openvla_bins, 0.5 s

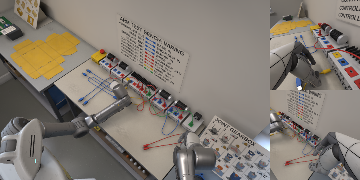R 203 253 985, -32 47 82, 37 -74 56, 12, tips 15 31 134, 17 71 135, 7 47 80, -11 43 71. L -98 -12 1526, 32 26 91, 74 54 -41, 11, tips 17 -32 122, 18 -70 124, 7 -47 80, -11 -43 71. Base. Camera 2058, 0 -61 -79

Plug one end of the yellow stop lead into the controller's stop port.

128 128 128 128 128 128 29 128 128 128 128 128 128 128 128 128 128 128 128 129 132 136 129 126 123 26 128 128 128 128 128 128 128 128 128 128 128 128 128 128 128
